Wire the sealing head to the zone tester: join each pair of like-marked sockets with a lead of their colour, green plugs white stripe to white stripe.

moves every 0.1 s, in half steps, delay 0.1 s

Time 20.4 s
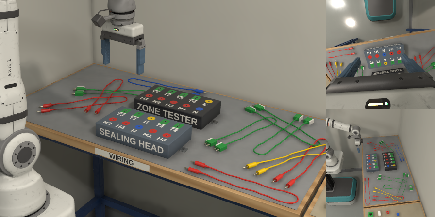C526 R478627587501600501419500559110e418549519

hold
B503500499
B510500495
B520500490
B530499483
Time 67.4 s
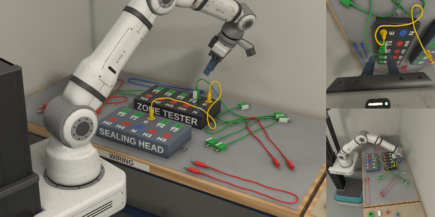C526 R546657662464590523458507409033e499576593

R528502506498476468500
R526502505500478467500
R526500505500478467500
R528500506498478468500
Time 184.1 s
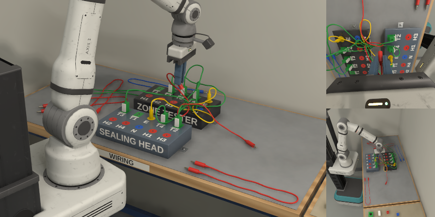C526 R517653625492599507453502412011e461551565

R403496476518504537500
R402496474518504537500
R402502474516502538500
R408508475516502538500
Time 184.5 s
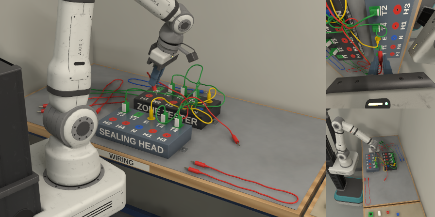C526 R496652620468593520451502413010e455550557

R421530480516502533500
R438552482512502526500
R463576488507500515500
R485586494502500506500
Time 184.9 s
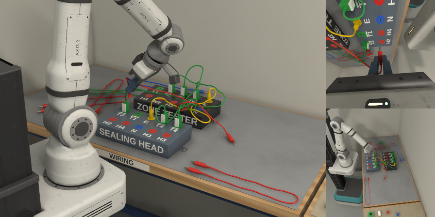C526 R479658616448580530449500414010e455549556

R496572498
R499548498
R499524498
hold
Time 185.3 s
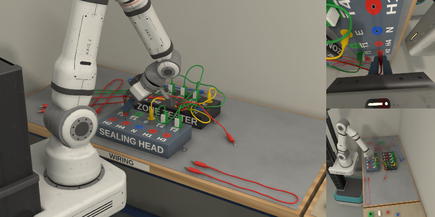C526 R477673615446578531450499414010e465552564

hold
hold
hold
R501494502
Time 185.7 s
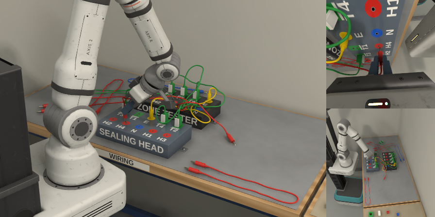C526 R477674615446578531450499414010e466552565

R501488504
R501490504
hold
hold
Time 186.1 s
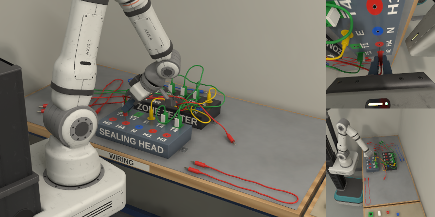C526 R477672615446578531449499414010e465552564

hold
R503504498507500510500
R506510498513500517500
R507512500511500514500
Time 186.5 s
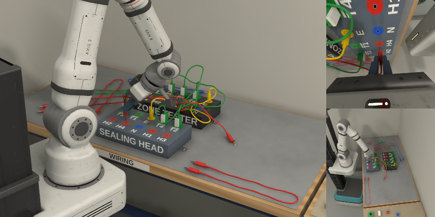C526 R477672615444576532450500414010e467552565

R502510499
R497510500
R499510498
R500510500
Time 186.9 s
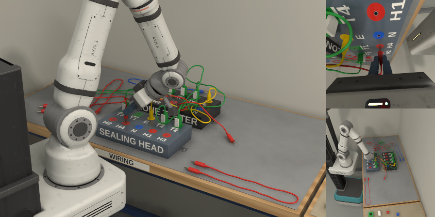C526 R478675615440571536450501414010e473554568

R500508500
hold
hold
hold
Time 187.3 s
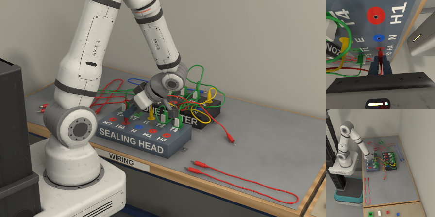C526 R478676615439571536450501414010e474555568

R500514500
R500526500
R498530501
R497528502
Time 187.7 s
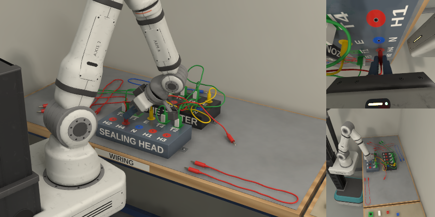C526 R478678615439570536450501414010e476556570

R498522501
R498520501
R500506500
R502494499
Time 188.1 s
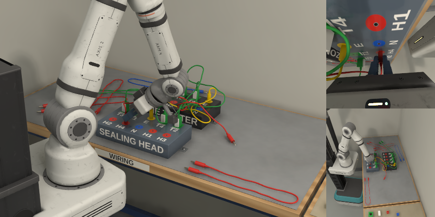C526 R478680615438569537449501414011e479557571

R502492499
hold
hold
R502500499
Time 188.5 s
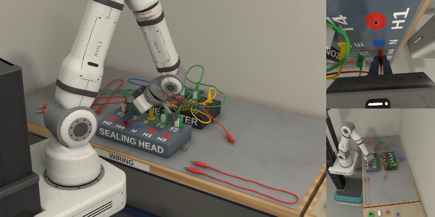C526 R478679615440572536450501414010e476556570

R502506499501500502516
hold
R502508499
hold
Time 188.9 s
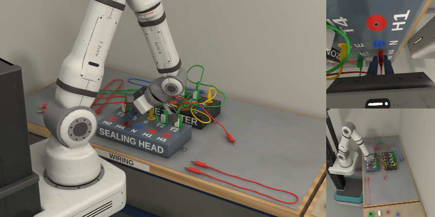C526 R478680615439571536450501414020e477556571

hold
hold
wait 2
R511484494
R523468487
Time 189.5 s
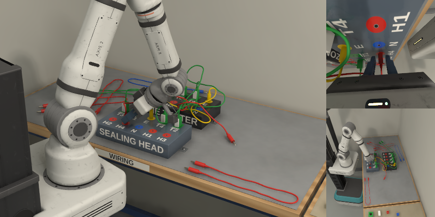C526 R478680615439571536450501414026e478557571

R529458482
R529456482
R526462485
R520470487
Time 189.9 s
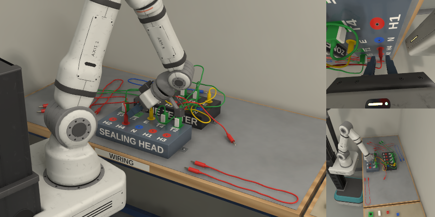C526 R484673612440571536450501414026e474554566

R511484494
hold
R500500500
hold
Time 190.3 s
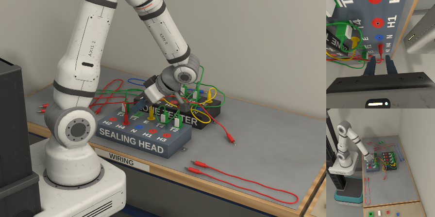C526 R486669610440571536450501414026e472553563

R500496500500500500497
R500484500500500500497
R500470503
R503454510498500494500
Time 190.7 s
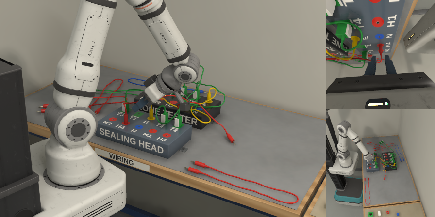C526 R486667610440571536450501414023e471553563

R510448523494500489500
R518462539488500481500
R526484556484500472500
R530496568483500468500
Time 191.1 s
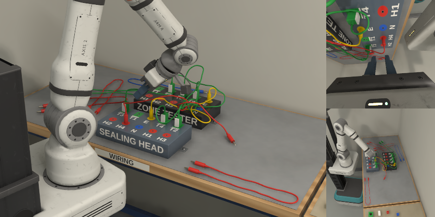C526 R488658615445577533450501414023e462551560

R531500570482498466500
R533504568482498466500
R532504571483500465500
R532504571482500463500
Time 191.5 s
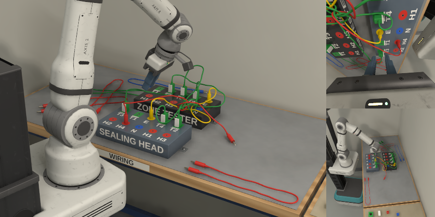C526 R495658629465592520451501413023e461551565

R534502570482500463500
R534502570482500466500
R532500571482500466500
R531500570482500463500
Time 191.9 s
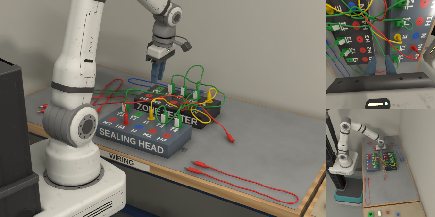C526 R502658644490599507451501413023e462553574

R534500570482500463500
R534500570482500466500
R534500570482500466500
R533498568482500463500
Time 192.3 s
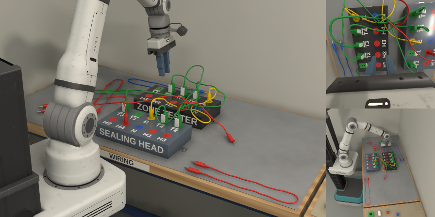C526 R509658659515599493451501413023e464559589

R533498568482498463500
R533498568482498466500
R532498571482500466500
R531498570480500465500
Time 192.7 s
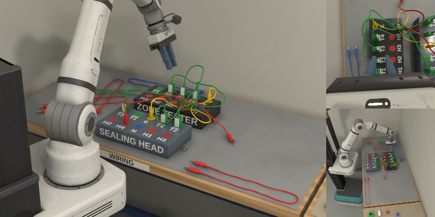C526 R516658673539590480452501412023e465568605

R531498570480498465500
R531498570483498465500
R531502570483498465500
R529518564483500468500
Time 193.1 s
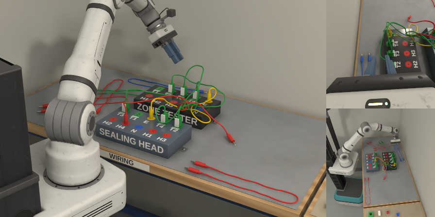C526 R523657688559574469453500412023e465583622

R523540556484500472500
R515568536490498480500
R509590518494498489500
R508598504
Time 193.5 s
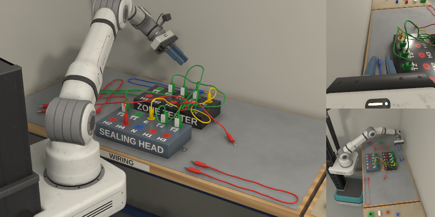C526 R528665700572557461453500412023e465603637

R509594498
R509572495
R508544494
R506518495
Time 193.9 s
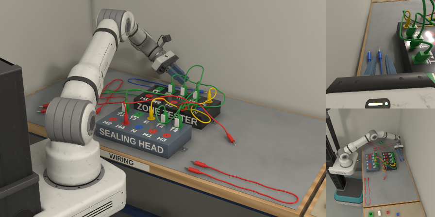C526 R529684700573556461453500412023e467613641

R502506496
hold
hold
R521508494500496500500
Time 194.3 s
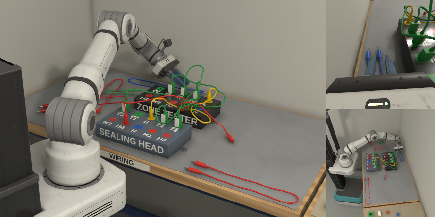C526 R530686699573556461453500412023e467614641

R540518487501492502500
R545526483
R535526486
R521524491
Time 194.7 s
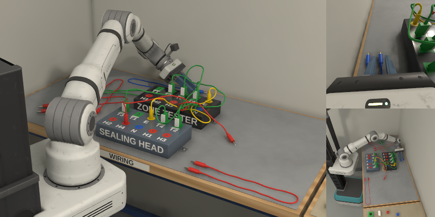C526 R537690697574557464456500410023e470613640

R511520494
R503514498
R500510500
hold
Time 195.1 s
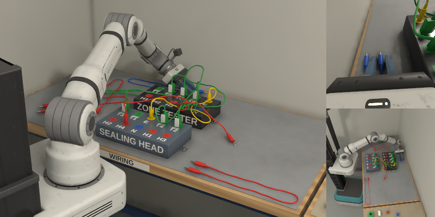C526 R539694696574556464456500410023e472615640

hold
R500506500500498500477
hold
hold
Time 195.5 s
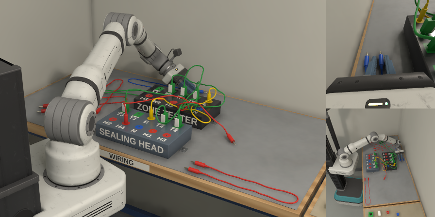C526 R539694696575556465457501410017e472615640

hold
hold
hold
R500490500
R500468500
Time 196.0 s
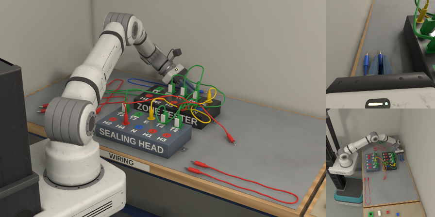C526 R539694696575556465457501410011e472615640

R500432500
R499406498
R500392497
R501392494501502502500
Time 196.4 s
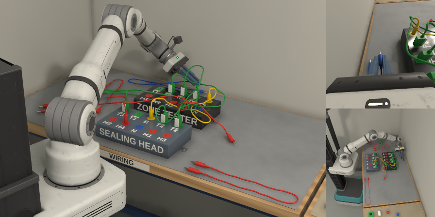C526 R539679696575556465457501410011e471608637

R501406484506504508500
R500424474514508515500
R499444463520510523500
R499462456524512527500
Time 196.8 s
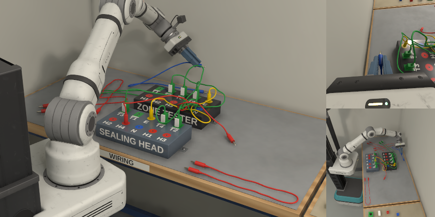C526 R539661692569564466453503412011e471595630

R499476453526512528500
R502484453526512528500
R499488453526512528500
R497490454525512529500
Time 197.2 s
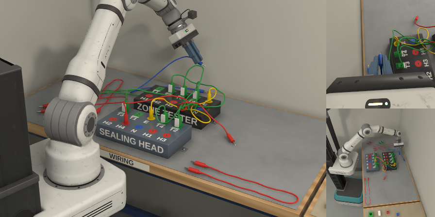C526 R539656682552582475445510417011e474581618

R497490454526512530500
R499492456526512530500
R500492454526512528500
R499492456526512528500
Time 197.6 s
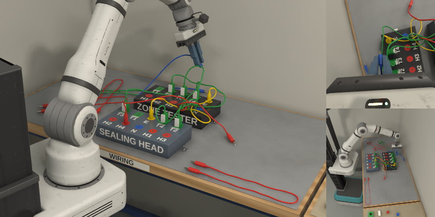C526 R539655673532594489436512424011e476571605

R499492456526512528500
R499494456525512529500
R499494456525512529500
R499496456525512529500
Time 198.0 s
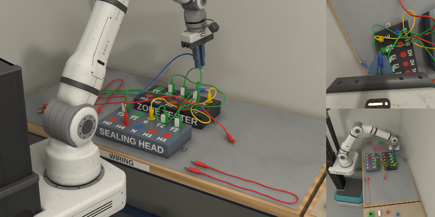C526 R538653663512599505427512433011e478564593

R499496456526512528500
R499496456528512529500
R499496456526512530500
R500496457525512529500
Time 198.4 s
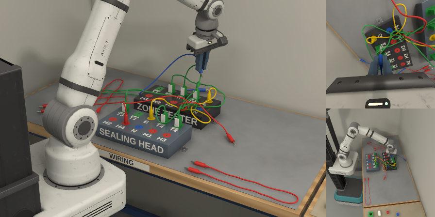C526 R538653654493597524419509441011e479561583

R501500459526512528500
R499506460525512526500
R499526466520510523500
R499550476513506517500
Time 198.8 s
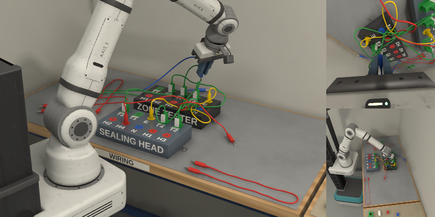C526 R538653645478588543414503450011e482559575

R500576487507502510500
R501588494
R499576498
R497550500
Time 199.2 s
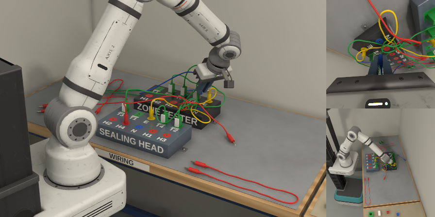C526 R538669643473584547413500451011e490563577

R500524500
hold
R500500500
hold
